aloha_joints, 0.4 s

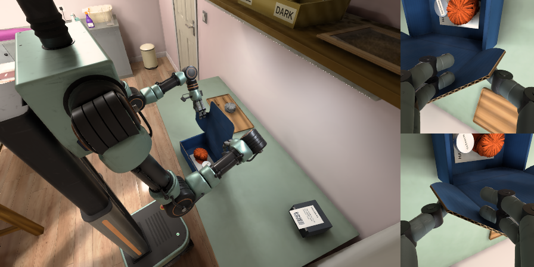R joints 9 11 96 41 -98 -77, 478 -181 210, 6 49 -87, 8 86 50, 31, tips 0 -26 146, 12 23 147, -12 22 146. L joints 20 -1 82 30 -103 -91, 513 116 211, -5 -49 -87, 12 86 -50, 32, tips 0 26 146, 12 -23 147, -12 -22 147. Torso joints 921. Base. Camera 76 -565 925, 37 58 -73, 83 -55 -2
[0.349, -0.015, 1.430, 0.516, -1.800, -1.581, 0.25, 0.000, 0.026, 0.146, 0.012, -0.023, 0.147, -0.012, -0.022, 0.147, 0.155, 0.185, 1.672, 0.711, -1.718, -1.345, 0.25, 0.000, -0.026, 0.146, 0.012, 0.023, 0.147, -0.012, 0.022, 0.146, 0.921, 0.000, 0.000, 0.000]

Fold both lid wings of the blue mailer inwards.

[0.296, -0.079, 1.496, 0.460, -1.813, -1.262, 0.22, 0.000, 0.022, 0.146, 0.012, -0.023, 0.146, -0.012, -0.023, 0.146, 0.126, 0.104, 1.717, 0.633, -1.740, -1.027, 0.22, 0.000, -0.022, 0.145, 0.012, 0.023, 0.147, -0.012, 0.024, 0.146, 0.921, 0.000, 0.000, 0.000]
